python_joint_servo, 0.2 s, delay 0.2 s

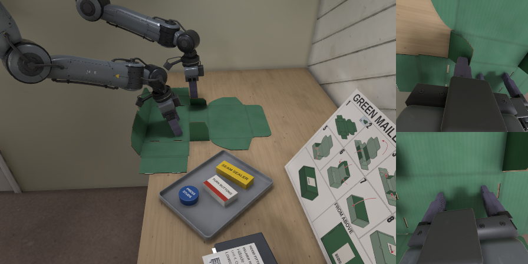R joints 13 -1 -37 61 2 -57 28, 479 -34 838, 29 4 -96, 13 -99 0, 80. L joints 24 -6 -10 52 -12 -71 22, 548 95 886, 6 -11 -99, -1 -99 11, 0. Torso joints 661. Base. Camera 541 -924 1455, 1 80 -59, 100 -4 -3
right.servo_j([0.219, -0.011, -0.649, 1.070, 0.039, -0.996, 0.493])
right.gripper.move(0.080)
left.servo_j([0.411, -0.109, -0.167, 0.908, -0.201, -1.244, 0.381])
left.gripper.move(0.000)
torso.move(0.661)
base.move(0.000, 0.000, 0.000)

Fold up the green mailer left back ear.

right.servo_j([0.217, -0.014, -0.642, 1.041, 0.023, -0.966, 0.488])
left.servo_j([0.362, -0.034, -0.258, 1.133, -0.164, -1.339, 0.408])
left.gripper.move(0.040)
